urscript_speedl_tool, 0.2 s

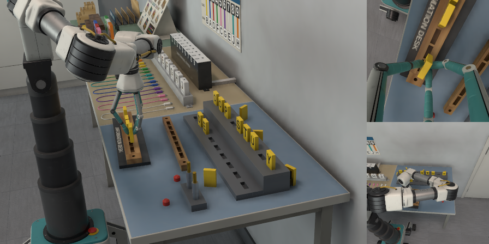R -209 726 1534, -5 100 0, 100 5 8, 7, tips 0 -15 199, 7 5 197, -5 5 197. Base. Camera 813, -3 42 91, 100 6 0

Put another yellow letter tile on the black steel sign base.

speedl(in_tool([0.037, -0.007, 0.030, -0.02, 0.00, -0.10]), a=5)
rq_move(255)
set_thumb([0.000, 0.000, 0.000])
set_index([0.000, 0.000, 0.000])
set_middle([0.000, 0.000, 0.000])
set_base([0.000, 0.000, 0.00])
